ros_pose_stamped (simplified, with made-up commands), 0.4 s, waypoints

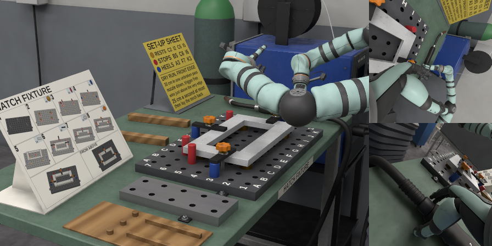R 547 -237 -7, -11 -2 -99, -17 99 0, 69, tips 13 0 104, 18 85 105, 3 80 105. L 546 118 270, -14 -91 39, -28 42 87, 70, tips 13 2 105, 20 -80 105, 6 -81 105. Base. Camera -225 1660 623, 54 -78 -32, -82 -57 0
right_pose: {position: {x: 0.5466, y: -0.2373, z: -0.0071}, orientation: {x: 0.084, y: -0.995, z: 0.007, w: 0.055}}
right_gripper: {position: 0.0694}
right_thumb: {thumb_x: 0.0127, thumb_y: 0.0001, thumb_z: 0.1041}
right_index: {index_x: 0.0178, index_y: 0.0845, index_z: 0.1054}
right_middle: {middle_x: 0.0032, middle_y: 0.0797, middle_z: 0.1049}
left_pose: {position: {x: 0.5457, y: 0.1178, z: 0.2696}, orientation: {x: 0.535, y: -0.135, z: 0.081, w: 0.830}}
left_gripper: {position: 0.0699}
left_thumb: {thumb_x: 0.0129, thumb_y: 0.0020, thumb_z: 0.1045}
left_index: {index_x: 0.0198, index_y: -0.0803, index_z: 0.1052}
left_middle: {middle_x: 0.0056, middle_y: -0.0808, middle_z: 0.1054}
base: {forward: 0.0000, left: 0.0000, turn_left: 0.000}

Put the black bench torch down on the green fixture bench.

right_pose: {position: {x: 0.5464, y: -0.2375, z: 0.0173}, orientation: {x: 0.084, y: -0.995, z: 0.007, w: 0.055}}
right_gripper: {position: 0.0665}
right_thumb: {thumb_x: 0.0130, thumb_y: -0.0001, thumb_z: 0.1046}
right_index: {index_x: 0.0178, index_y: 0.0797, index_z: 0.1054}
right_middle: {middle_x: 0.0032, middle_y: 0.0793, middle_z: 0.1051}
left_pose: {position: {x: 0.5455, y: 0.1178, z: 0.2699}, orientation: {x: 0.535, y: -0.135, z: 0.081, w: 0.830}}
left_gripper: {position: 0.0696}
left_thumb: {thumb_x: 0.0130, thumb_y: 0.0017, thumb_z: 0.1044}
left_index: {index_x: 0.0197, index_y: -0.0796, index_z: 0.1052}
left_middle: {middle_x: 0.0059, middle_y: -0.0802, middle_z: 0.1054}
base: {forward: 0.0000, left: -0.0001, turn_left: 0.000}
